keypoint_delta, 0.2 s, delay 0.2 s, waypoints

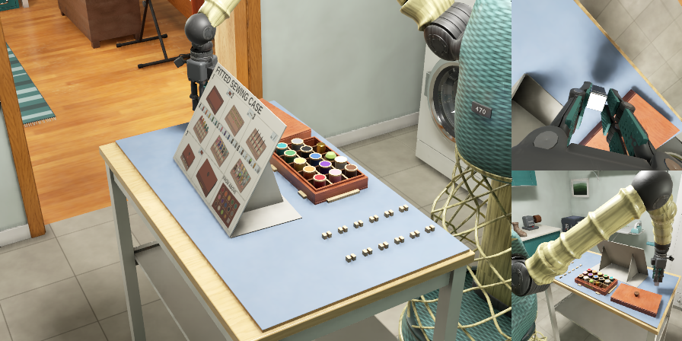R -174 926 1936, -1 100 1, 57 0 82, 28. Base. Camera 1032, -1 51 86, 100 3 0

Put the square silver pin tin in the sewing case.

R639482474499501509508500490 B500500500
